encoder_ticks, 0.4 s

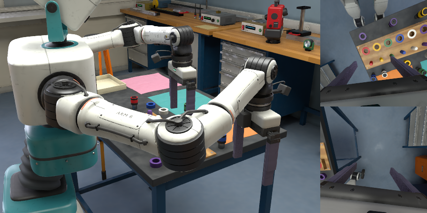R joints 87 58 -74 92 -92 103 -147, 485 -354 115, 0 0 -100, 0 -100 0, 128. L joints 96 13 -84 89 -84 98 -103, 441 7 127, 0 0 -100, 0 100 0, 128. Torso joints 353. Base. Camera -6 -1048 628, 31 87 -39, 94 -34 -2
3032,2713,1210,3090,1007,3225,372,128,3139,2197,1098,3065,1089,3161,877,128,353,0,0,2048

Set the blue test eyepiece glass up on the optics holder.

3032,2714,1211,3091,1007,3225,372,128,3139,2196,1098,3065,1089,3161,878,128,353,2,0,2059
